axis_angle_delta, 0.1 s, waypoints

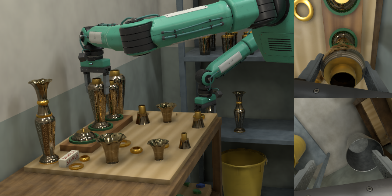R 560 -127 746, 0 0 -100, 0 100 0, 110. L 631 466 1010, 0 0 -100, 98 18 0, 75. Base. Camera -692 1599 1394, 67 -71 -24, -74 -67 -6

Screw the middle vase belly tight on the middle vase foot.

right position: 0.0 0.0 0.0; rotation: -0.60 0.43 -0.68 0.3
left position: 0.0 0.1 -0.3; rotation: 0.01 -0.01 -1.00 37.6; gripper: 6.5
base: 0.0 0.0 -0.1
